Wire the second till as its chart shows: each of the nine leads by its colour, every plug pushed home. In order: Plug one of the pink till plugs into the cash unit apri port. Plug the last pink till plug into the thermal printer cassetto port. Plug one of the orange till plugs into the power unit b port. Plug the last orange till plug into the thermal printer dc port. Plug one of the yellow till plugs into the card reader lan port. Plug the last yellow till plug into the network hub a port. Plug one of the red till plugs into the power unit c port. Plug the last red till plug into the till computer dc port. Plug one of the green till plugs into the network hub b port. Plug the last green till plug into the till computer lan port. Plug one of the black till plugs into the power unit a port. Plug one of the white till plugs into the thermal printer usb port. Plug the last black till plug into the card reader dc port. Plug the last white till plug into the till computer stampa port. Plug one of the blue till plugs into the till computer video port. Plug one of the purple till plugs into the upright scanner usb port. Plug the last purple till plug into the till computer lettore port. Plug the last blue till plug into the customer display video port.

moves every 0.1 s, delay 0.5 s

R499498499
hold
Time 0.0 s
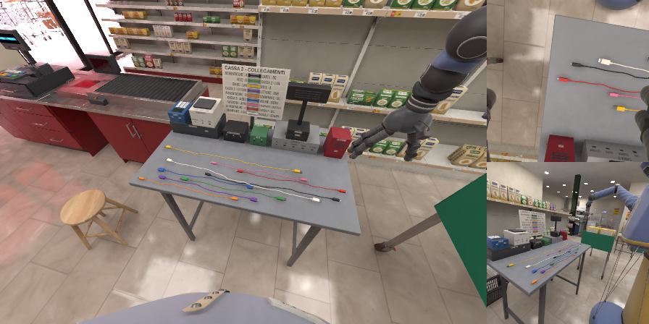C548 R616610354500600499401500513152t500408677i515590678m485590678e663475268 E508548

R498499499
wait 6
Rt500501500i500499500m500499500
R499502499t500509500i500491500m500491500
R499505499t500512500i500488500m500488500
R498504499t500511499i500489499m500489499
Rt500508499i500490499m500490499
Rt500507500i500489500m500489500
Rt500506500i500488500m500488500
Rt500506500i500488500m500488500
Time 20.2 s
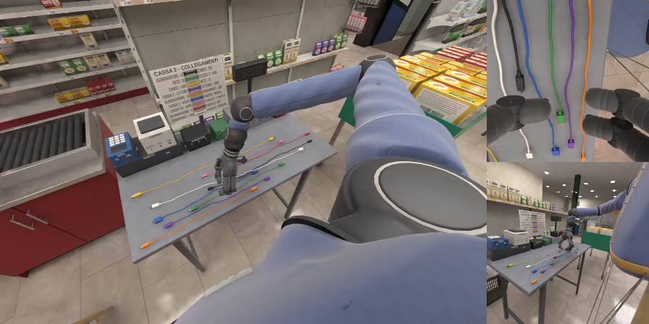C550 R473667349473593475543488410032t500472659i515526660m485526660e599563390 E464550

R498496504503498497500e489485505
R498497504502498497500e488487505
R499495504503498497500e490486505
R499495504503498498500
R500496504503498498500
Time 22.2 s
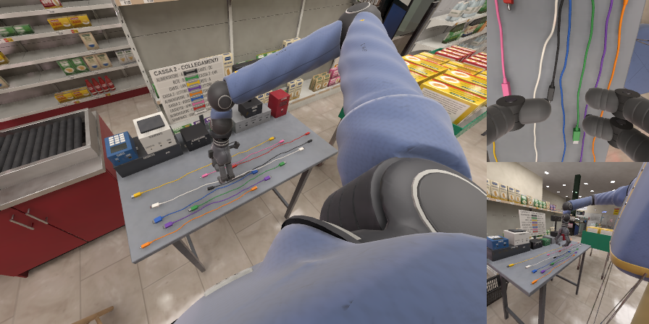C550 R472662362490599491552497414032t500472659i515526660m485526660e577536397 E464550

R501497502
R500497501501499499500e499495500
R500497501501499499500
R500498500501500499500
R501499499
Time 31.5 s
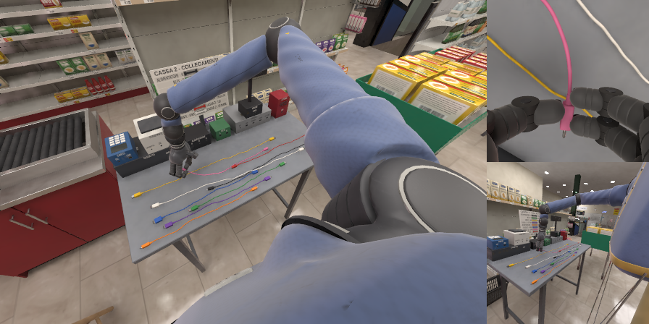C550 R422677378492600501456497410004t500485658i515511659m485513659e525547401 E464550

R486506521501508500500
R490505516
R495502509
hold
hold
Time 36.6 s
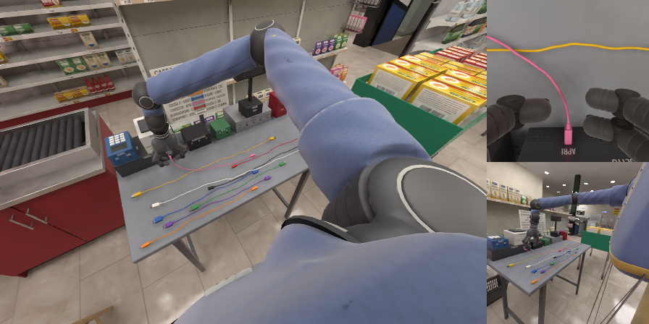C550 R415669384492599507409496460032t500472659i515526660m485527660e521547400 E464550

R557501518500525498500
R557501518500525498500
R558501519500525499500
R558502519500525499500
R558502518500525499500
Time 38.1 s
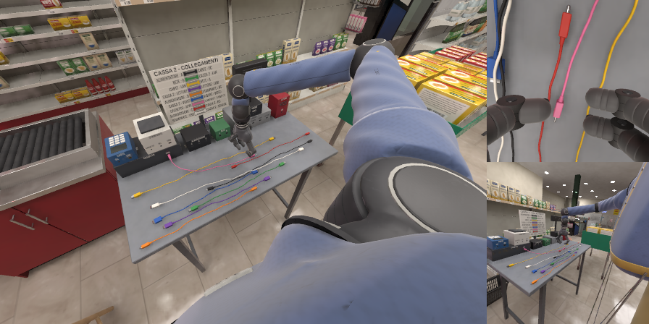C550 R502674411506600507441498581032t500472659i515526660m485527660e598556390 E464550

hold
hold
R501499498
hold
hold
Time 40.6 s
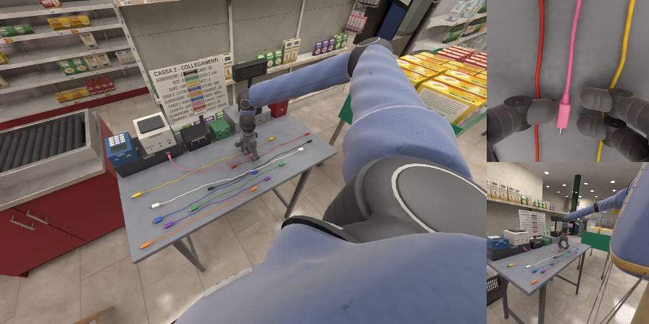C550 R507691417507600505447499585019t500479658i515520660m485520660e594554392 E464550

Rt500504500i500496500
Rt500504499i500495500m500494499
Rt500503500i500495500m500494500
Rt500498500i500495500m500500499
Rt500502498i500498499m500497498
Rt500508495i500494497m500493496
Rt500514493i500491495m500488494
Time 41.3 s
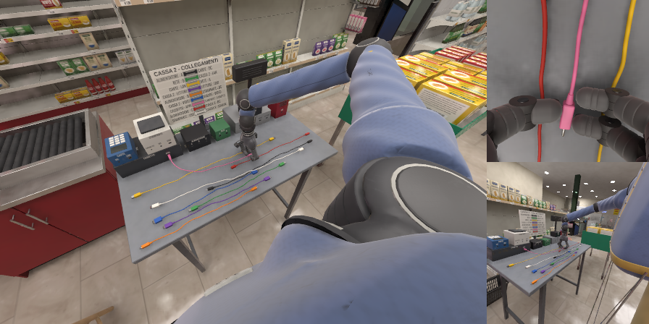C550 R506692416507600505447499585010t500483659i515516660m485515661e593555392 E464550

Rt500514493i500490495m500488494
hold
R499499499
Rm500487494
hold
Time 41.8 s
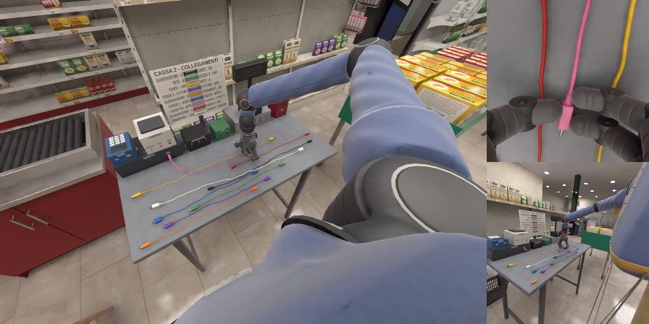C550 R506692416507600505447499585006t500484658i515512659m485512660e593555392 E464550

hold
hold
hold
hold
hold
hold
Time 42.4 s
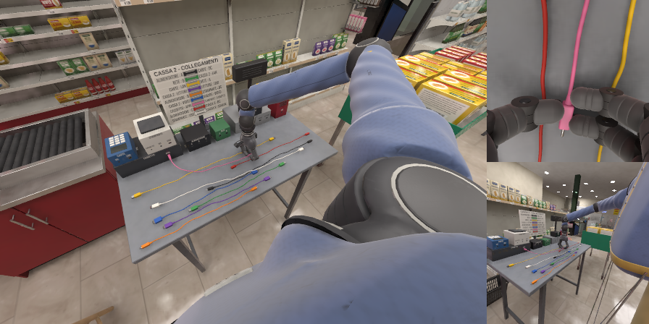C550 R506692417507600505447499585005t500485658i515511659m485512660e593555392 E464550

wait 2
R499491498
R499482498500499500500
R495474497500496500500
R490470494500493500500
R480470489500489500500
R469473485500485500500e481488507
R457479480500482500500e469489511
R449484476500480499500e460492514
R446488473500479499500e455495513
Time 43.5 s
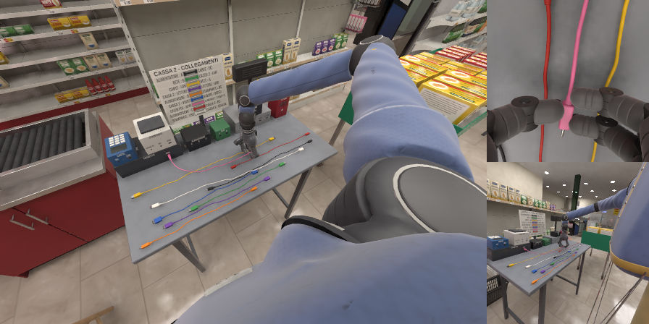C550 R505684416506600506444499583004t500485658i515511659m485512660e595551391 E464550

R445490473500478500500e454496512
R446492472500478500500e454499510
R445488474500479501500e452495508
R446491473500479501500e451496506
R445490474500478501500e451495504
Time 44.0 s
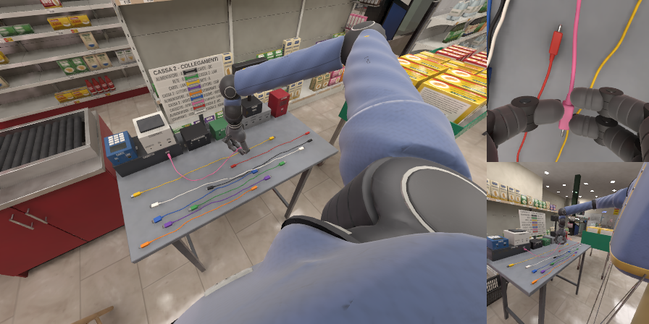C550 R484673406504600508421499561004t500485658i515511659m485512660e577546397 E464550

R444489474500478501500e452495503
R445490473500478501500e452496501
R445490473500478501500e450496498
R446492473500479501500e451497496
R445489474500479501500
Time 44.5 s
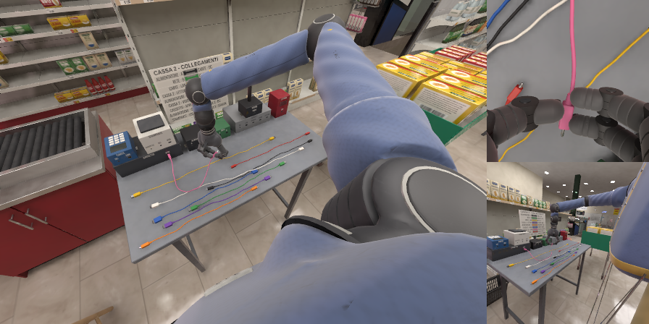C550 R455667392501600509403498525004t500485658i515511659m485512660e550541401 E464550

R445489475500478501500
R445493483500478501500
R445495495500480501500e456499490
R452498510500482501500e465499491
R462501522501484501500e478501494
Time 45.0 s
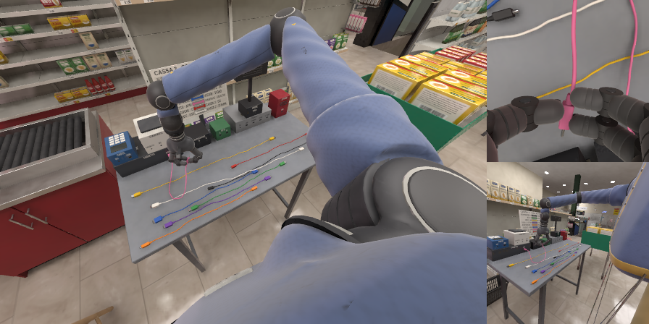C550 R426663379496600508401498484004t500485658i515511659m485512660e522538400 E464550

R474503527500489501500e486504496
R482503526500494501500
R488503522
R492502516
R496500508501500501500
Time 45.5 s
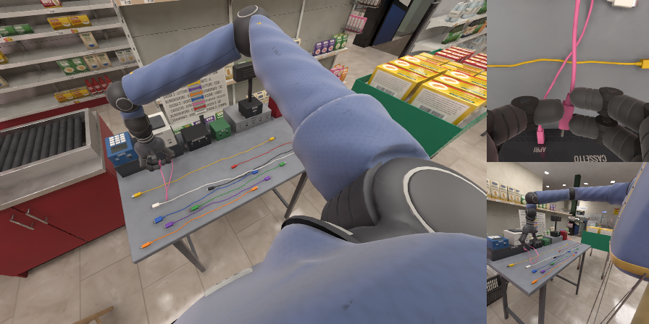C550 R398662377493600506414497449004t500485658i515511659m485512660e501538395 E464550

R498499502
hold
hold
R498497504
R496496509
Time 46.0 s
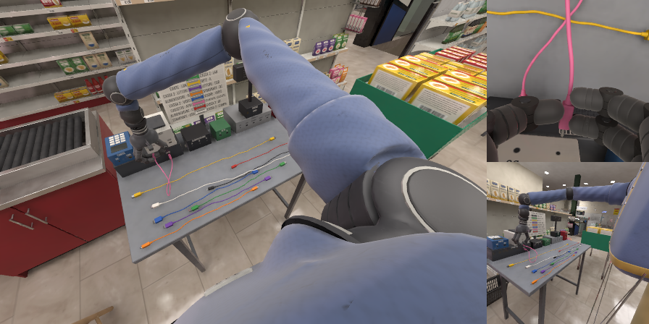C550 R390664388492600505419496442004t500485658i515511659m485512660e497539394 E464550

R495497509
R495498506
R496499504
R497498503
R499498502
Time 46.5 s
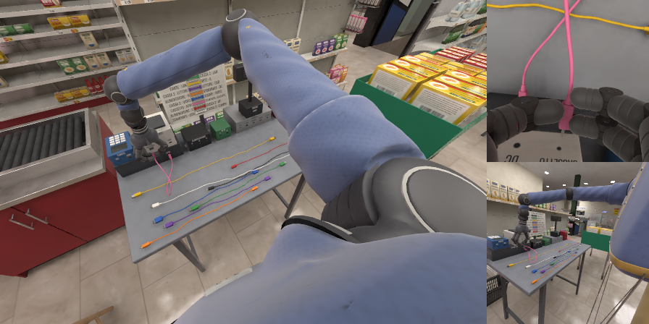C550 R389663390492600505419496442004t500485658i515511659m485512660e497539394 E464550

hold
hold
R498499501
R498499502
R498498502
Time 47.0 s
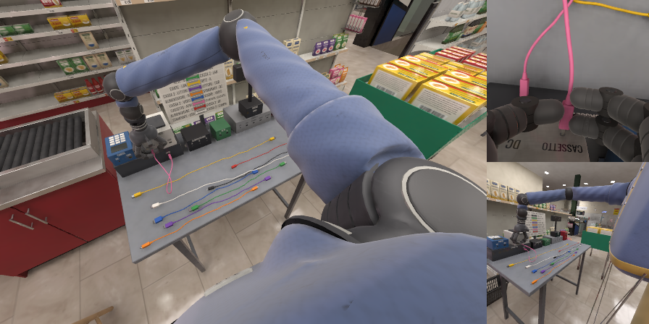C550 R387663393492600505419496442004t500485658i515511659m485512661e496539393 E464550

hold
hold
R498498502
R496498505
R495498507
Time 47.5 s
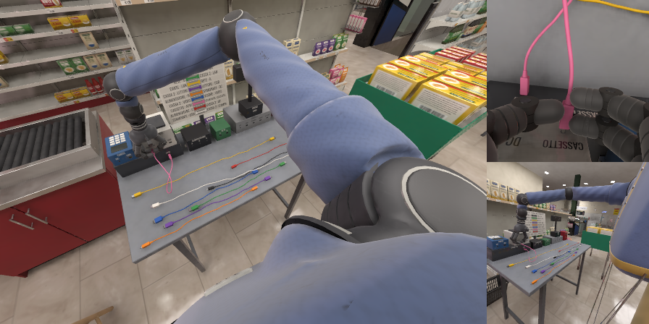C550 R387663394492600505419496442004t500485658i515511659m485512661e495539393 E464550

R494499509e492499497
Re494499498
hold
Rt500514492i500491495
hold
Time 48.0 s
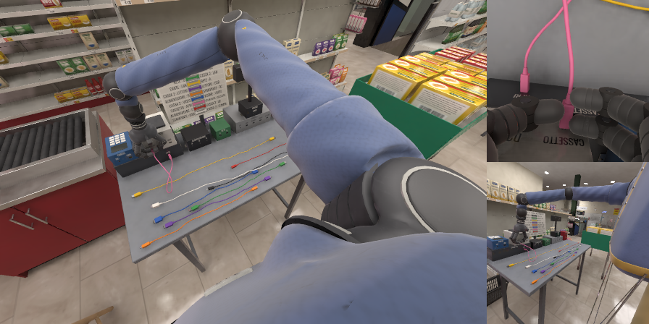C550 R386663396492600505419496441004t500485658i515511659m485512661e494540393 E464550

hold
R499498502t500512493i500493496m500489494
R500498499t500502497i500502499m500499497
R500499499t500491501i500511501m500510499
R500498499500500500500t500487500i500515501m500510499
R500496498t500486501i500515502m500514501
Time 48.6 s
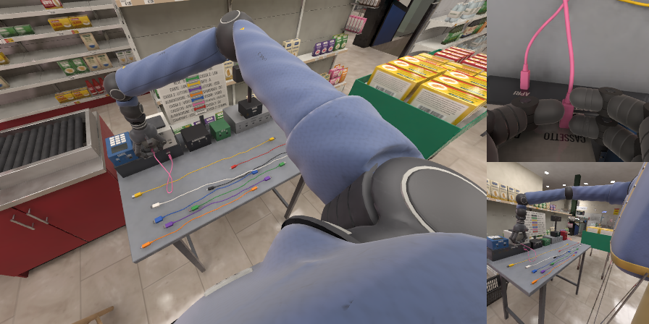C550 R385664397492599505419496441004t500485658i515511659m485512661e493540393 E464550

R500493496t500493501i500508501m500513501
R501488494t500498500m500511501
R504483491m500505500
R507479485m500499500
R511478479m500496500
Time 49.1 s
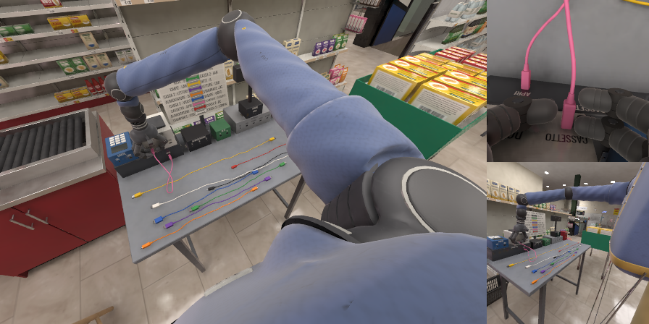C550 R386664396491599506419496441027t500474659i515524660m485521659e495539393 E464550

R516481471500502500500
R521486463500505500500e514491503
R529495459500512499500
R538502460499519499500
R548508469499523499500
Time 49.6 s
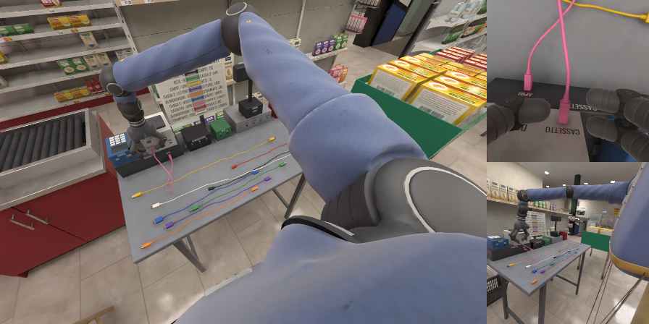C550 R389655390491599506419496441034t500471658i515527660m485529660e499535394 E464550

R555510480499523499500e532497507
R559511486499523499500e533489505
R560510489499524498500e536497506
R560511490499524498500e540508507
R560511491499523499500e544511506
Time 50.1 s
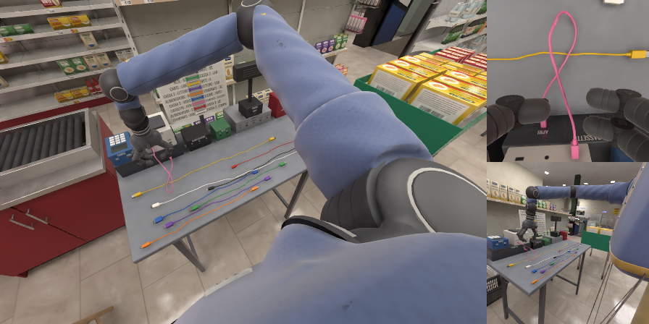C550 R407653372493599509407496464033t500471659i515527660m485527660e510534397 E464550

R560511491499523499500e544511504
R559510491499523499500e546510503
R559510491500523499500e545511501
R559511491500523498500e547513500
R559511491499523498500e551511498
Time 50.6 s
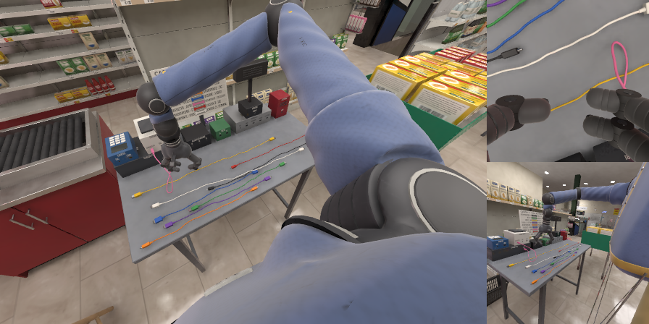C550 R439660367497599510400497507033t500471659i515527660m485527660e531533400 E464550

R559510491499523499500
R559510491500523499500
R557511491500522499500
R552510493499520499500e552509488
R545511493499518499500e548510487
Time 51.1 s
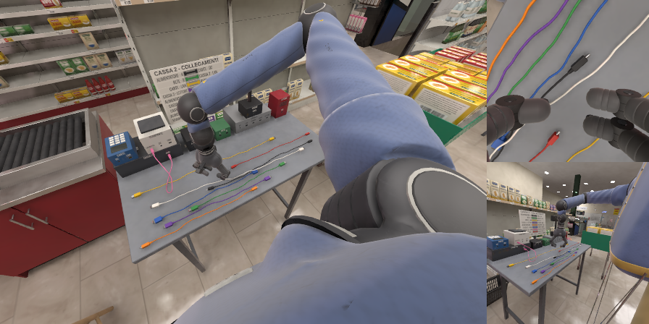C550 R471665363503600509413498549033t500471659i515527660m485527660e556538401 E464550

R536513494500516499500e540513488
R528515495500513499500e530514490
R516514497500508499500e518510494
R508515497500504499500e508509497
R503510498e504506499
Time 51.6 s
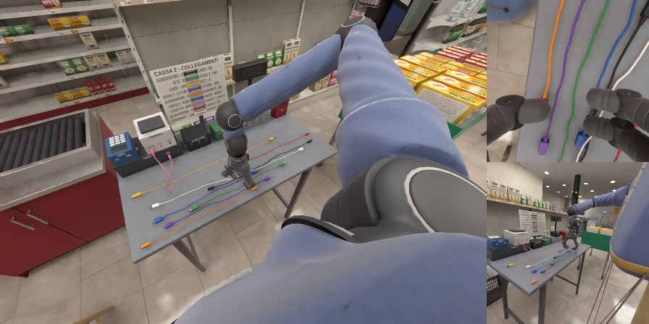C550 R500672359506600506438499579033t500471659i515527660m485527660e583544396 E464550

hold
hold
hold
R501505500500499501500t500503500i500496500m500496500
R501513502t500504500i500495500m500495500
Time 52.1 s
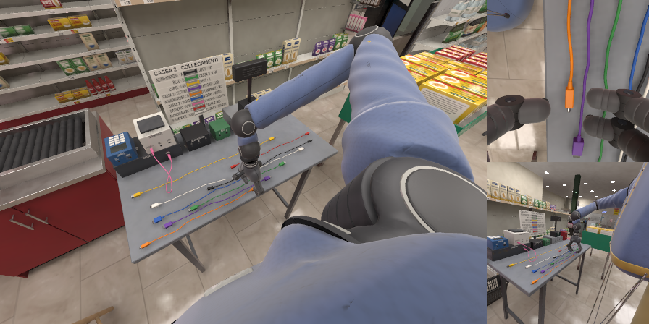C550 R509680358508600505450500587033t500471659i515527660m485527660e590549394 E464550

R502517502500499501500t500504500i500495500m500495500
R501516502t500504500i500496500m500496500
R501513500
R500509499t500498500i500499500m500500501
R500504497t500501499i500498499m500498499
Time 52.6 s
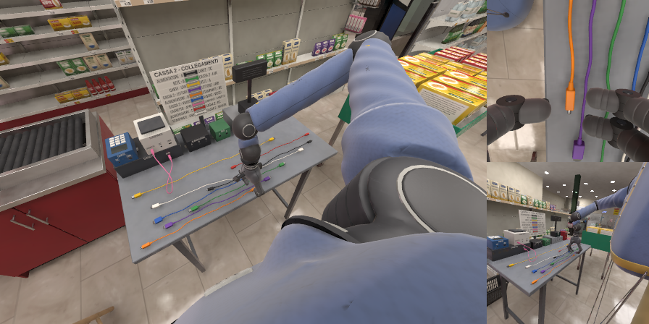C550 R509684359507600505449499586028t500474659i515524660m485524660e591552393 E464550

R501501496t500502500i500499500m500499500
R503499493500502500500t500502499i500498499m500498499
R504499492500504500500t500502500i500500501m500500501
R502501494
R500504498
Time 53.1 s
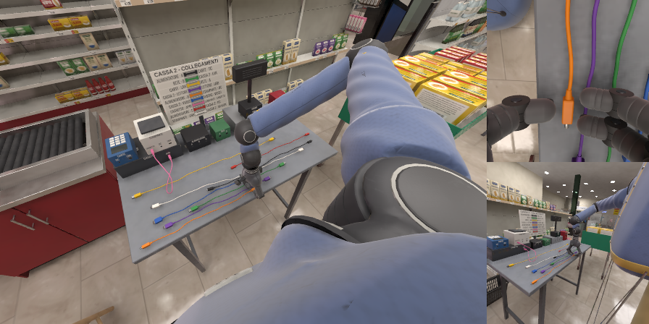C550 R510691359507600505448499586022t500476659i515521660m485521660e591556393 E464550

Re502501499
hold
hold
hold
Rt500504500i500496500m500494499
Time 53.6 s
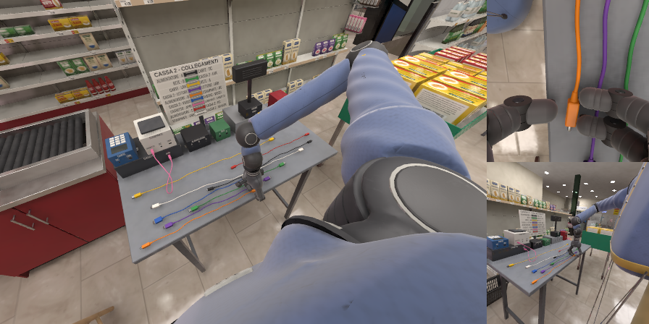C550 R511692357507600505451499587019t500479658i515520660m485520661e592557393 E464550

R499500498
Rt500504500i500495500
Rt500503500i500496500m500495500
Rt500503501i500496501
Rt500498500i500496501m500501500
Rt500499500i500500501m500499500
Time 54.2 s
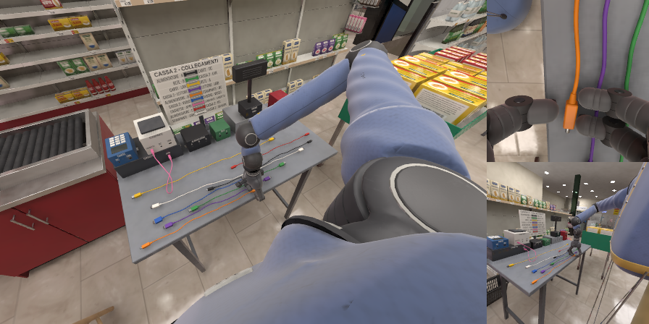C550 R511692357507600505451499587013t500482658i515517659m485516660e591557393 E464550

Rt500505497i500496498m500495497
Rt500511494i500493496m500490495
Rt500514492i500490495m500488494
hold
Rt500513493
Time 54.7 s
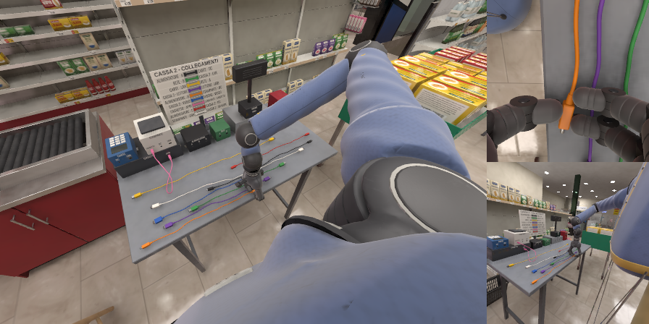C550 R510692357506600505452499587009t500482659i515513660m485514660e592557393 E464550

hold
Rm500488494
Ri500490495
hold
hold
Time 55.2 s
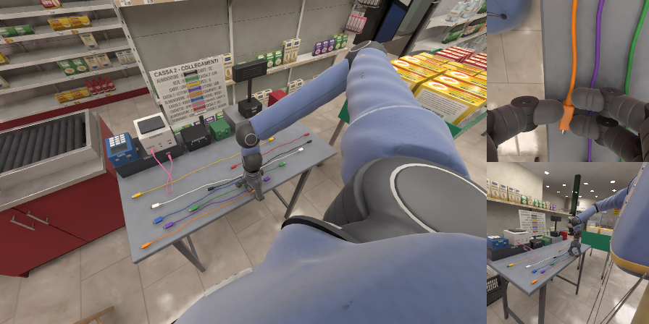C550 R511692357507600505451499587005t500485658i515512659m485512660e591557393 E464550

hold
hold
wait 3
R499491499
R499482499500499500500
R495475501501495500500e505486500
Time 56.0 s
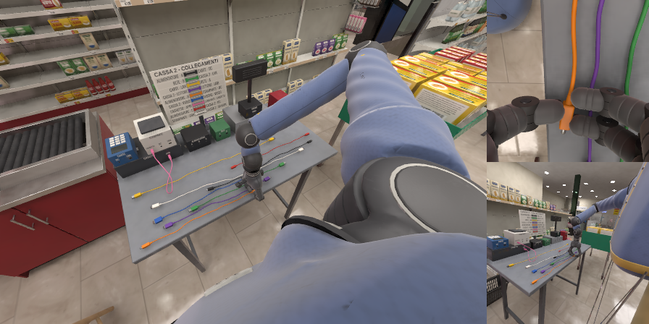C550 R511692357507600505451499587005t500485658i515512659m485513660e591557393 E464550

R490472504501489500500e500483501
R479473513500483500500
R470477520500477499500
R462486527500473499500
R455493531501470500500e472492509
R454497532501469500500e472493509
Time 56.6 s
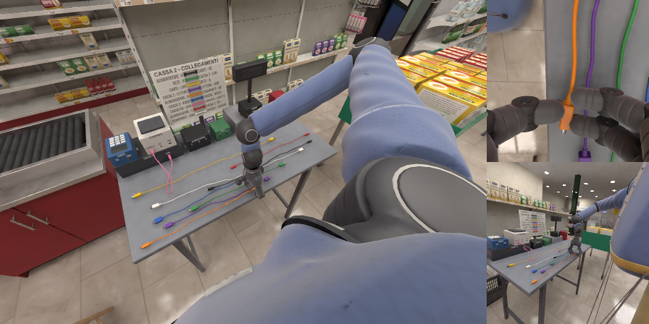C550 R509684358506600506447498585005t500485658i515512659m485513660e592551393 E464550

R454497532501469501500e473495507
R454498532500469501500e473498506
R455500532501469501500e475500505
R454497534501469502500e474496505
R456500534501469501500e473498504
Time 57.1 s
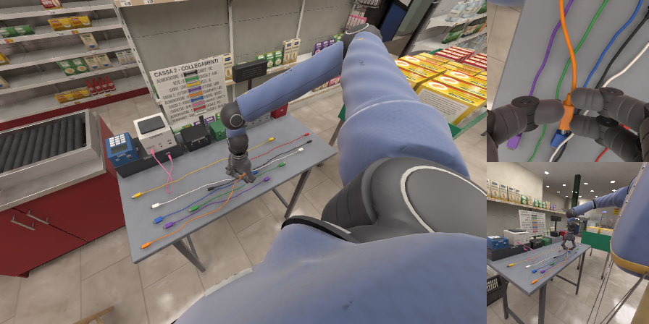C550 R490677372503600508414498551005t500485658i515512659m485513660e578546397 E464550

R458502537501469501500e473499504
R462506539500470501500e475503503
R467504540500472501500e476499502
R473508536501475501500
R478506532501482502500
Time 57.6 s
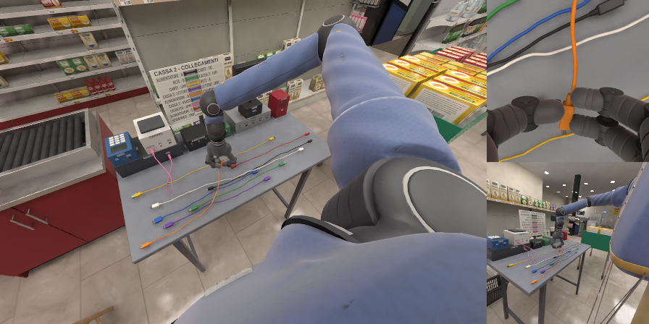C550 R465678390497600508400498495005t500485658i515512659m485513660e561544400 E464550

R484506527501490501500
R489506521
R491504516
R495501508
hold
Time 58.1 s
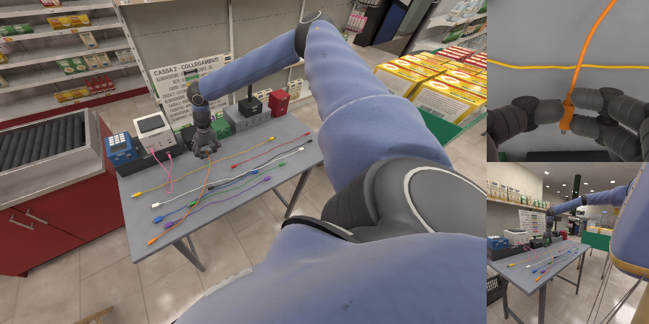C550 R447679410493600504416496446005t500485658i515512659m485513660e548542401 E464550

R500499498
Re498500501
hold
hold
hold
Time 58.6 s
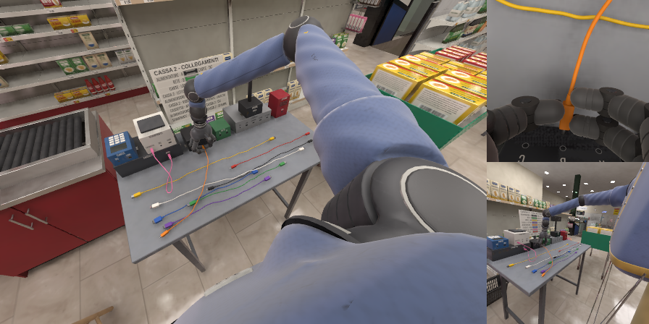C550 R442682420492600504419496442005t500485658i515512659m485513660e543544401 E464550

hold
R500497500
R500497500
R500497499
hold
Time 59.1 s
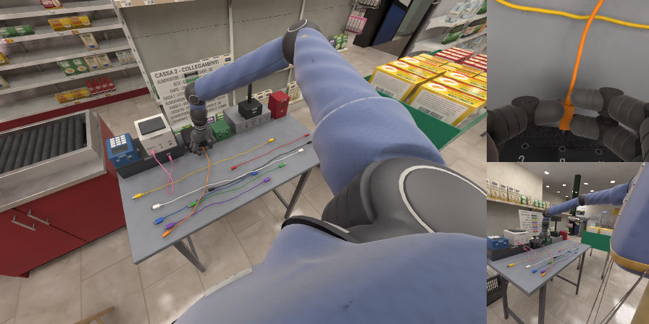C550 R442685419492600505419496442005t500485658i515512659m485513660e543546402 E464550

hold
R496499501
R493499504
R493499505
R494498505
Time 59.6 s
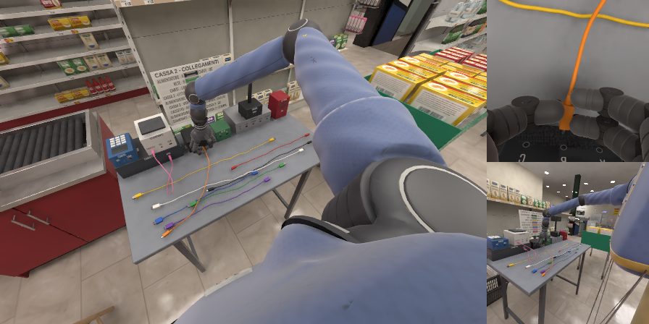C550 R442684420492600505419496442005t500485658i515512659m485513660e543546402 E464550

R495498506
R496498506
R497499504
R498498503
R498498501
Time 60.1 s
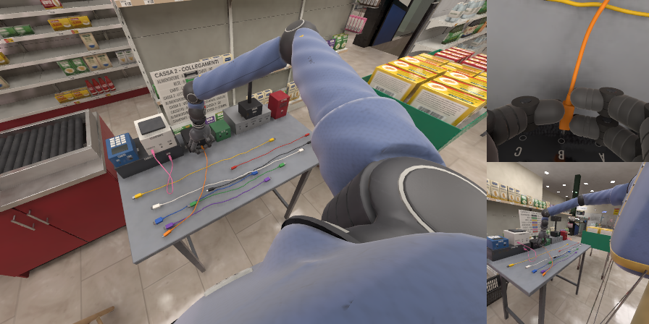C550 R439685422492600505419496442005t500485658i515512659m485513660e540546402 E464550

hold
hold
R499498499
R499498500
R498498501
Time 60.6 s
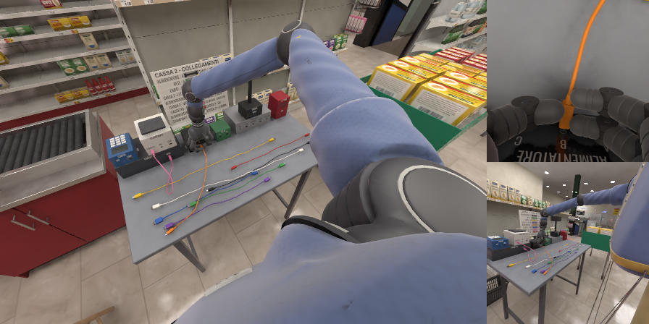C550 R438685425492600504419496442004t500485659i515511659m485512660e539547402 E464550

R497498502
hold
hold
hold
R497498502
R496498504
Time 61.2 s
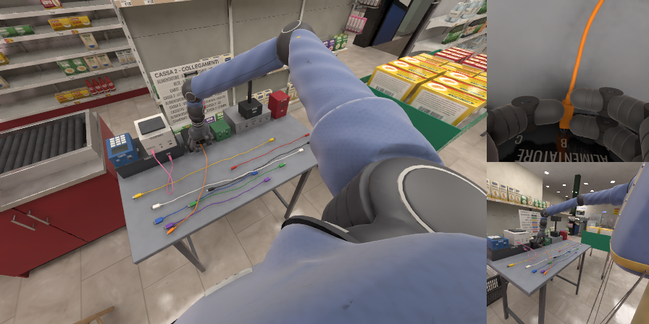C550 R437685425492600505419496442004t500485659i515511659m485512660e538547402 E464550

R495498506
R495498507
R496498505
hold
hold
hold
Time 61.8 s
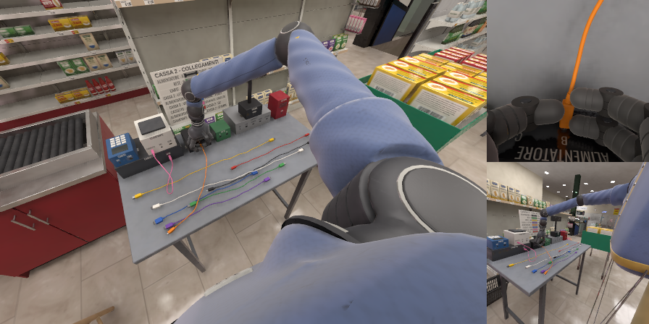C550 R437685427492600505419496442004t500485659i515511658m485512660e537547402 E464550

R498498501t500514492i500491496m500487494
R499498499500500500500t500510493i500494497m500491495
R499498499t500500497i500504500m500502498
R499498499t500490500i500511501m500510500
R499496498t500487500i500512501m500514500
R500494497t500487502i500513502m500514501
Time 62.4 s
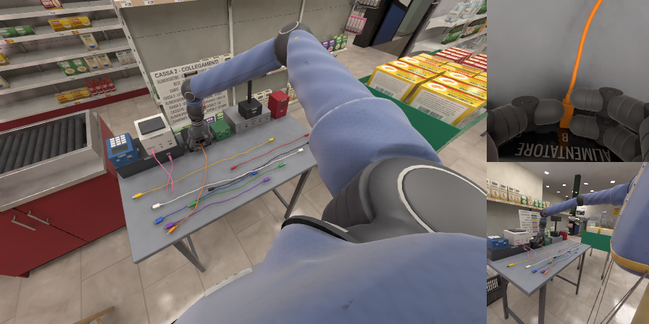C550 R436685427492600505419496442004t500485659i515511658m485512660e537548402 E464550

R502488495t500494501i500508501m500512501e502493500
R504483491
R508477484t500501500i500501500m500501500
R512476477500499500500m500497500
R518478469500496500500
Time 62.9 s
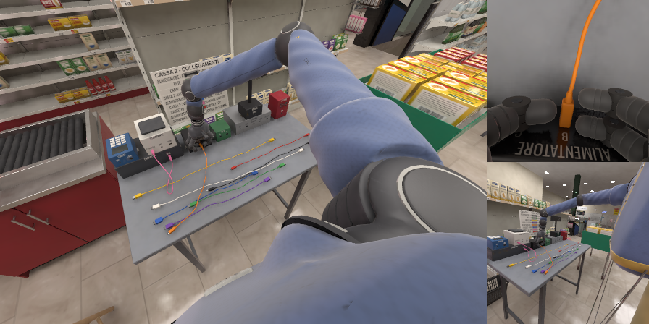C550 R437684427492600505419496441028t500473658i515523660m485524660e538547401 E464550

R521483460500491499500e523488498
R519489449500482499500e519490498
R512494441500474499500e513494499
R500498437499471499500e497496500
R489501436499470499500e483497501
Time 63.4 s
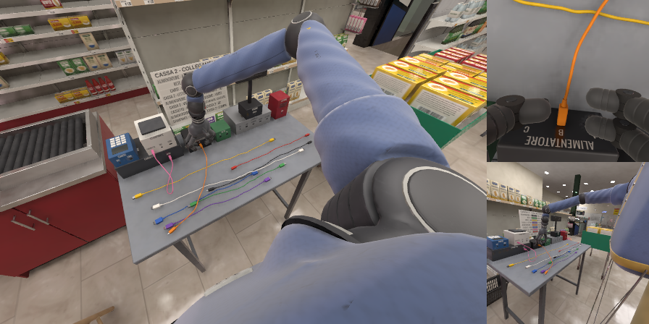C550 R442674417491599505420496439033t500472659i515527660m485528660e547540401 E464550

R482502436500469499500e471499501
R480501436500469499500e467499501
R480502436500470499500e463501500
R480502437499470500500e460501498
R480502437499470500500e458502497
